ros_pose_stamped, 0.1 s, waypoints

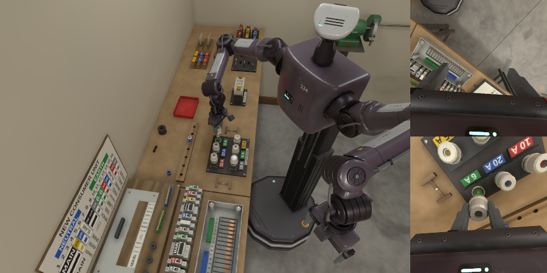R 346 -272 134, 1 0 -100, 88 47 1, 33. L 403 481 470, 0 0 -100, 0 100 0, 110. Base. Camera 771 594 1249, -24 -59 -77, -90 43 -5
right_pose: {position: {x: 0.3456, y: -0.2716, z: 0.1338}, orientation: {x: 0.514, y: 0.858, z: 0.003, w: 0.002}}
right_gripper: {position: 0.0327}
left_pose: {position: {x: 0.4035, y: 0.4807, z: 0.4704}, orientation: {x: 0.000, y: -1.000, z: 0.001, w: 0.001}}
left_gripper: {position: 0.1100}
base: {forward: 0.0000, left: 0.0000, turn_left: 0.000}

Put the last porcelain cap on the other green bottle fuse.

right_pose: {position: {x: 0.3452, y: -0.2725, z: 0.1278}, orientation: {x: 0.514, y: 0.858, z: 0.003, w: 0.002}}
right_gripper: {position: 0.0003}
left_pose: {position: {x: 0.4039, y: 0.4810, z: 0.4702}, orientation: {x: 0.000, y: -1.000, z: 0.001, w: 0.000}}
base: {forward: -0.0002, left: 0.0002, turn_left: 0.001}
